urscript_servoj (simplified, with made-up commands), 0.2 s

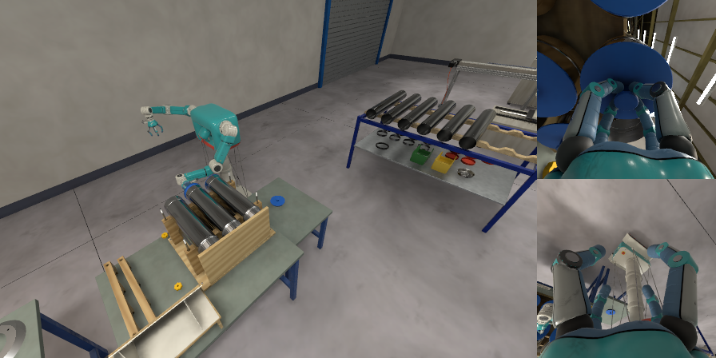R joints 46 77 -22 110 96 -111 -130, 391 -397 527, -3 5 -100, -99 13 4, 76, tips 0 -44 123, 44 0 123, 0 44 123, -44 0 123. L joints 31 -2 -5 65 -94 -102 -49, 493 399 397, 3 99 11, -72 -6 70, 19, tips 0 14 123, 14 0 123, 0 -19 123, -18 0 123. Torso joints 478. Base. Camera 864 1670 1464, -50 -58 -64, -73 68 -4
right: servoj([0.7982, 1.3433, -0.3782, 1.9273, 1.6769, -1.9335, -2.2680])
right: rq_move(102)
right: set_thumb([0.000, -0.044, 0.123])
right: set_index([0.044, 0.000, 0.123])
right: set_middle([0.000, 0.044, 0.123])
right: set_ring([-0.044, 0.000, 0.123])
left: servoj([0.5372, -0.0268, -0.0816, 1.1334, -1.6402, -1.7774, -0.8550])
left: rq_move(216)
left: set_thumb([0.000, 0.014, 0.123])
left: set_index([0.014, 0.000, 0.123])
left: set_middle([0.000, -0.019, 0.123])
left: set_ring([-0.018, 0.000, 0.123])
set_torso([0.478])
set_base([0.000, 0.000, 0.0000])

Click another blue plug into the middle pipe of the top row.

right: set_thumb([0.000, -0.045, 0.123])
right: set_index([0.045, 0.000, 0.123])
right: set_middle([0.000, 0.045, 0.123])
left: servoj([0.5250, -0.0312, -0.0639, 1.2012, -1.6057, -1.7539, -0.8970])
left: rq_move(247)
left: set_thumb([-0.001, 0.000, 0.115])
left: set_index([-0.003, -0.006, 0.113])
left: set_middle([-0.004, 0.015, 0.098])
left: set_ring([0.013, -0.005, 0.101])
